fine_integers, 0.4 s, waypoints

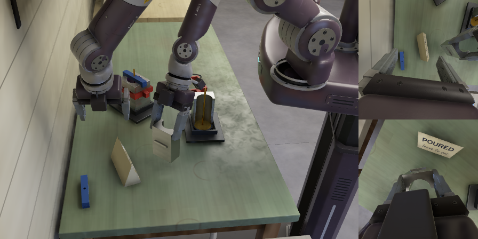R 370 215 127, 15 33 -93, 90 -43 -1, 66. L 501 302 218, 10 -35 -93, -96 -27 0, 94. Base. Camera 182 1009 767, 15 -79 -60, -98 -21 3
36952,21535,12746,-24558,-15471,-4555,6593,50119,30205,21804,22950,-17415,4365,9381,0,0,0

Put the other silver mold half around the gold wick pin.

32139,12402,14322,-20412,-19836,-3800,5717,50149,30202,21803,22933,-17399,4358,9381,4,6,-1
